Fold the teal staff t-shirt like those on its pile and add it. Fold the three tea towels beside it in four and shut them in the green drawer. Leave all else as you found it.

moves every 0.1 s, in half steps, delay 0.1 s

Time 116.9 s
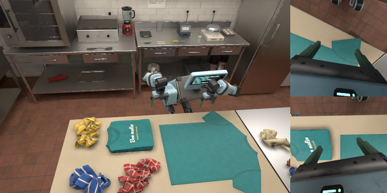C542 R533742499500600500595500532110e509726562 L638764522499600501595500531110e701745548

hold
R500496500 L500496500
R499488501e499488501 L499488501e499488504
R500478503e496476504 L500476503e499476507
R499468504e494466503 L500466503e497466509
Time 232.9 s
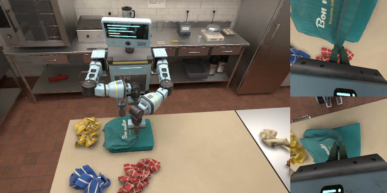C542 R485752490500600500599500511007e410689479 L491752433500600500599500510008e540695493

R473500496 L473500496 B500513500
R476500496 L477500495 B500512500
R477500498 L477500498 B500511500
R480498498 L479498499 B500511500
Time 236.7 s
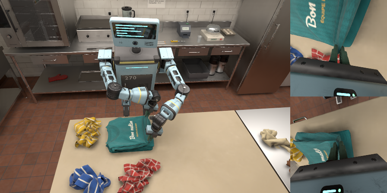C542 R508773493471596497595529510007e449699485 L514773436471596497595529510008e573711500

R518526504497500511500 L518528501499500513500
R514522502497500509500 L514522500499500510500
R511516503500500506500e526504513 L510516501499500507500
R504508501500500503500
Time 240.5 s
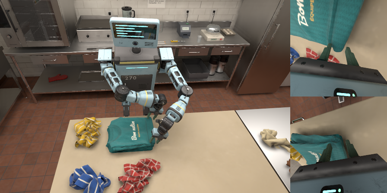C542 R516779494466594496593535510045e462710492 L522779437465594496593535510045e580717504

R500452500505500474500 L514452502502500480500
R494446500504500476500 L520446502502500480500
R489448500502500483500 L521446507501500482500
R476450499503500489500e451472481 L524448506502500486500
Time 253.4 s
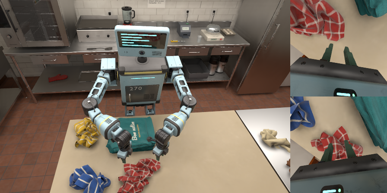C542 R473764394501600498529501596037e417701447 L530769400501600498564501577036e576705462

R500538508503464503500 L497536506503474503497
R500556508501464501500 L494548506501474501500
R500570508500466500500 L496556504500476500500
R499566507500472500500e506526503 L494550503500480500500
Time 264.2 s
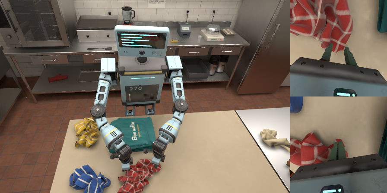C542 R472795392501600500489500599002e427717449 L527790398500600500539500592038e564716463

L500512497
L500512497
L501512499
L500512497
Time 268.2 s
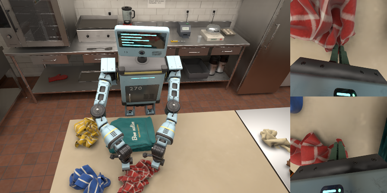C542 R472795392501600500489500599002e427717449 L526796395501600501539499592004e551718464

hold
hold
hold
hold
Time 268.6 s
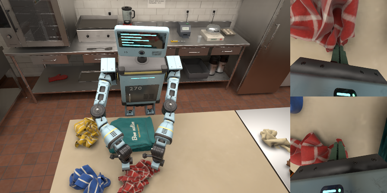C542 R472795392501600500489500599002e427717449 L526796394501600501539499592002e546718465

L500506500
hold
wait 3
R501490499 L503494503499498501500
R501476499497500500500 L506480503496496502500
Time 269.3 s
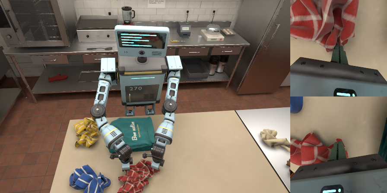C542 R472795392501600500489500599002e427717449 L526796394501600500538499592002e546718465

R501458499494500500500 L513458504494494500500
R499446501493500499500 L513442510494492500500
R499440501490500499500 L517436511492490500500
R500442500489500500500 L520440508489488503500
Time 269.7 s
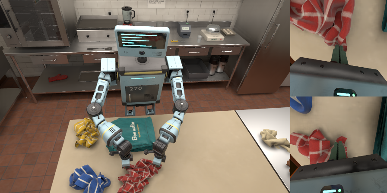C542 R472785392501600495489505599002e422713448 L529786396501600495533504594002e564715463

R501442499487500499500 L524442506487486502500
R501442499486500498500e470464499 L527442506486486500500
R501442499486500498500 L527440506484486502500
R500442500486500498500 L528440505484486502500
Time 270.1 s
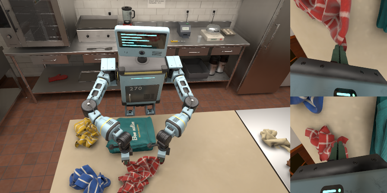C542 R473772392502599485489515598002e415706448 L534772397501599485523515596002e580708464

R501442499484500499500 L530444506486488500500
R501442499484500499500 L530444506484488502500
R501442499486500498500 L530442506484486502500
R501440499486500498500 L528440505484486502500
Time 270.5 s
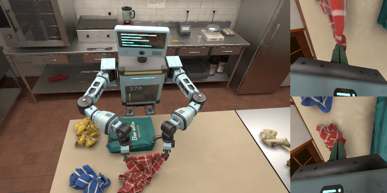C542 R473758391503596473489527596002e410700449 L541759398502596473514527595002e593702467

R499438499486500498500 L524440504486488500500
R499438499486502498500e482468505 L524440504486490500500
R499438499487502499500e487466505 L524440504487490502500
R499438499487500499500e487470505 L524438504487490502500
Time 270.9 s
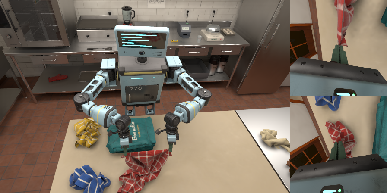C542 R474745391505593463490538592002e406693450 L546745399503592462505538592002e601697471

R496438499486500500500 L526436502487492502500
R491440497487502502500 L528440502487492502500
R489436495487502502500 L530436501486490500500
R489438495489502500500 L531438502487490499500
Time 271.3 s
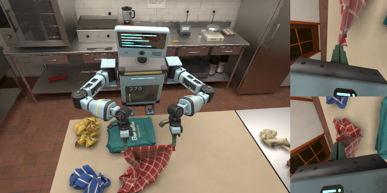C542 R475730391507588453490547588002e404687451 L549731400502588453499547588002e606691474

R486438495487504502500 L534438502489490497500
R497436500486502500500 L518436501489492500500
R500454500 L511454500492494503500
R501482499497500500500 L504482498496498502500
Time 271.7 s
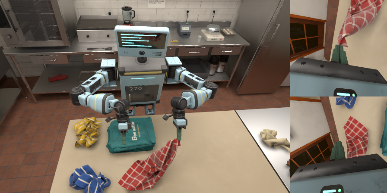C542 R473716391506583445491555583000e402682452 L555717400506583445493555583002e610686477

R501500499 L501498499
hold
hold
hold
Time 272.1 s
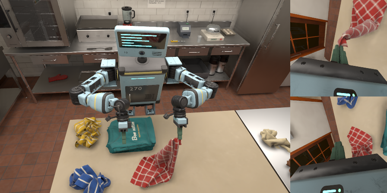C542 R473716391506583445491556583000e402681453 L555716400506583445492556583002e611685478

hold
hold
hold
R500500500 L500500500
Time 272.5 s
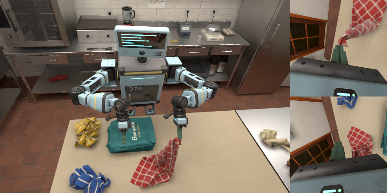C542 R473716391506583445491556583000e402681453 L555716400506583445492556583002e611685478

hold
hold
hold
hold
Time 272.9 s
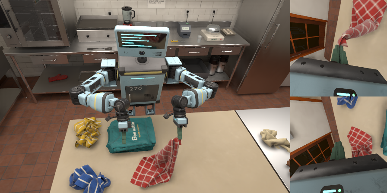C542 R473716391506583445491556583000e402681453 L555716400506583445492556583002e611685478

hold
hold
hold
hold
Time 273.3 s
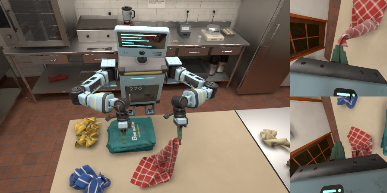C542 R473716391506583445491556583000e402681453 L555716400506583445492556583002e611685478

hold
hold
hold
hold
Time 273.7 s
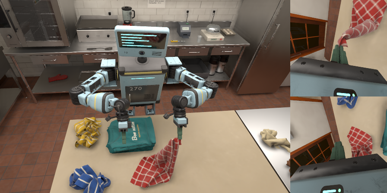C542 R473716391506583445491556583000e402681453 L555716400506583445492556583002e611685478

hold
hold
hold
hold
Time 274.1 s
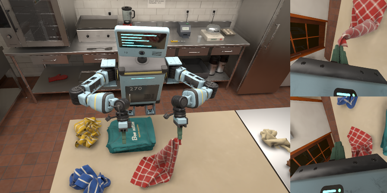C542 R473716391506583445491556583000e402681453 L555716400506583445492556583002e611685478

B500503500
B499506500
B499510500
B499513500
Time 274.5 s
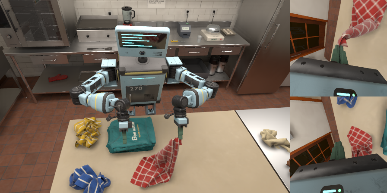C542 R475716391506583445491556583000e403681453 L556716400506583445492556583002e612685478

B499516500
B498519500
B498522500
B498524500
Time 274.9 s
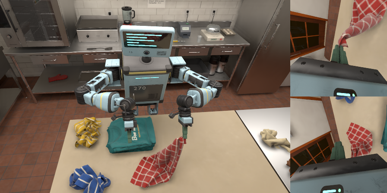C542 R482716393506583445491556583000e409681454 L564716402506583445492556583002e619685479

B497527499
B497529499
B497531500
B497533500
